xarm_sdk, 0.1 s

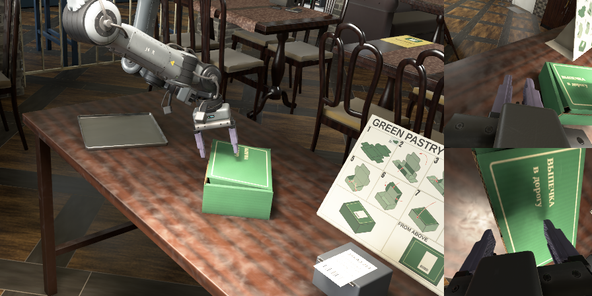R 360 -8 902, 27 1 -96, 96 4 27, 80. L 326 225 942, 94 -3 -35, -3 -100 0, 21. Base. Camera 460 -1358 1545, -6 90 -43, 99 11 9
right.set_servo_cartesian([360.0, -8.1, 901.6, 164.5, 0.2, 92.6])
right.set_gripper_position(725)
left.set_servo_cartesian([325.6, 224.9, 942.0, -179.8, -69.6, -2.0])
left.set_gripper_position(191)
base.move(0.0, 0.0, 0.0)

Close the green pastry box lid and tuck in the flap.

right.set_servo_cartesian([378.3, -49.0, 906.7, 168.1, -0.1, 92.6])
left.set_servo_cartesian([327.8, 206.7, 939.8, -167.1, -65.3, -18.8])
left.set_gripper_position(318)
base.move(-0.1, 0.0, 0.0)
